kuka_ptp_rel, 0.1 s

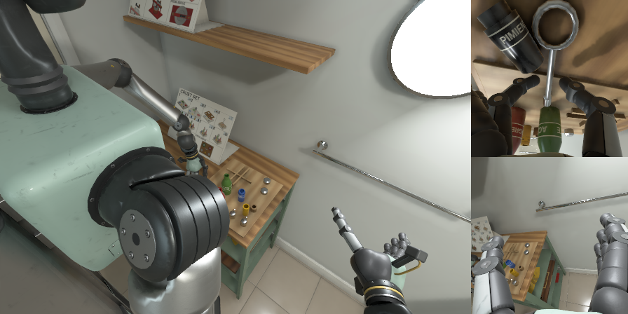R joints -30 24 67 125 -69 13 155, 409 -463 392, 91 35 -21, 30 -92 -25, 126, tips 0 -75 145, 23 74 147, 0 74 147, -23 74 147. L joints 77 41 -124 98 -34 -9 -26, 458 175 31, 7 -26 -96, 97 23 1, 26, tips 0 23 145, 23 -102 129, 0 -21 147, -23 -98 133. Torso joints 882. Base. Camera 4 -382 851, 58 45 -68, 64 -76 4

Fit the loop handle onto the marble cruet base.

L: PTP_REL {A1 -0.24, A2 -0.13, A3 -0.02, A4 -0.24, A5 0.18, A6 -0.02, A7 -0.11}
L: GRIP(25.8)
